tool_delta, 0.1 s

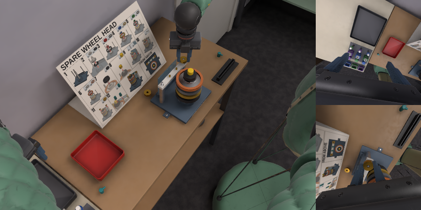R 90 895 783, 0 100 -1, 100 0 -3, 27. L -331 719 251, 0 100 0, 47 0 88, 110. Camera 1903, -1 84 54, 100 1 0

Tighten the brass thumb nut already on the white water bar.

R500500500500500514515 L500500498500500500500
